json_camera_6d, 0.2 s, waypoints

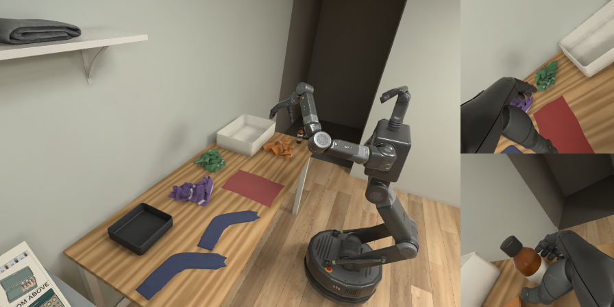R 587 -153 2273, -84 0 54, 49 -42 77, 67, tips 15 7 125, 21 89 125, 4 88 125, -12 88 122, -27 89 109. L 306 -208 1594, -5 86 50, 87 28 -40, 96, tips 15 12 123, 21 -106 124, 4 -106 125, -13 -107 122, -28 -104 102. Base. Camera 1052, 5 -86 -50
{"right": {"position": [0.587, -0.153, 2.273], "rotation": [-0.225, -0.908, -0.354, 0.488, -0.420, 0.766], "gripper": 0.067, "thumb": [0.015, 0.007, 0.125], "index": [0.021, 0.089, 0.125], "middle": [0.004, 0.088, 0.125], "ring": [-0.012, 0.088, 0.122], "little": [-0.027, 0.089, 0.109]}, "left": {"position": [0.306, -0.208, 1.594], "rotation": [0.484, -0.420, 0.768, 0.874, 0.281, -0.397], "gripper": 0.096, "thumb": [0.015, 0.012, 0.123], "index": [0.021, -0.106, 0.124], "middle": [0.004, -0.106, 0.125], "ring": [-0.013, -0.107, 0.122], "little": [-0.028, -0.104, 0.102]}, "base": [0.000, 0.000, 0.000]}

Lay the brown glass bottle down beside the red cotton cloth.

{"right": {"position": [0.587, -0.153, 2.273], "rotation": [-0.225, -0.908, -0.354, 0.488, -0.420, 0.766], "gripper": 0.060, "thumb": [0.015, 0.008, 0.125], "index": [0.021, 0.087, 0.125], "middle": [0.004, 0.085, 0.125], "ring": [-0.012, 0.086, 0.122], "little": [-0.027, 0.088, 0.109]}, "left": {"position": [0.306, -0.208, 1.594], "rotation": [0.484, -0.420, 0.768, 0.874, 0.281, -0.397], "gripper": 0.096, "thumb": [0.015, 0.012, 0.123], "index": [0.021, -0.106, 0.124], "middle": [0.004, -0.106, 0.125], "ring": [-0.013, -0.107, 0.122], "little": [-0.028, -0.104, 0.102]}, "base": [0.000, 0.000, 0.000]}
